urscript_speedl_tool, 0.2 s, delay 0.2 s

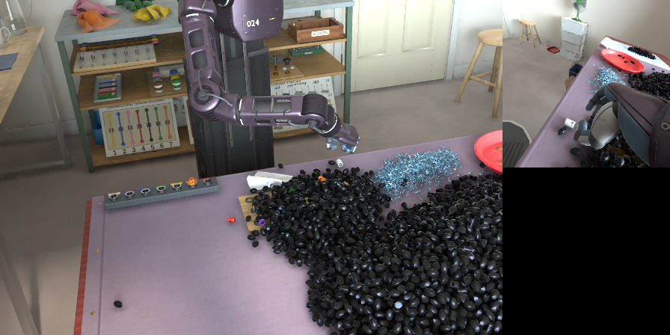R 193 671 1264, -8 91 41, 99 3 14, 11, tips 14 23 90, 14 56 92, 5 37 62, -8 33 55, -18 32 50. Base. Camera 733, -3 49 87, 100 7 0

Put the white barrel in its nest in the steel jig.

speedl(in_tool([-0.020, -0.001, 0.042, 0.01, 0.01, -0.01]), a=5)
rq_move(220)
set_thumb([0.000, 0.000, 0.000])
set_index([0.000, 0.000, 0.000])
set_middle([0.000, 0.000, 0.000])
set_ring([0.000, 0.000, 0.000])
set_little([0.000, 0.000, 0.000])
set_base([0.000, 0.000, 0.00])
